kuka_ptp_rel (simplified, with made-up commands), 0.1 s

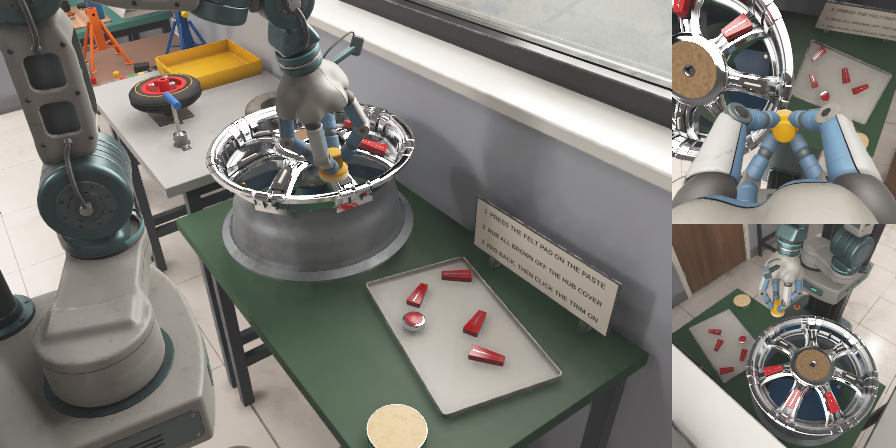R joints -75 84 -7 118 -12 56 122, 447 149 285, 24 8 -97, -49 -85 -19, 24, tips 0 -20 155, 21 0 156, 0 22 157, -21 0 156. Torso joints 446. Base. Camera 109 -616 747, 33 75 -58, 89 -44 -7

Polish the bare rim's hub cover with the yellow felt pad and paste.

PTP_REL {A1 -0.45, A2 -3.65, A3 2.29, A4 -2.29, A5 -0.10, A6 0.22, A7 1.83}
GRIP(8.8)
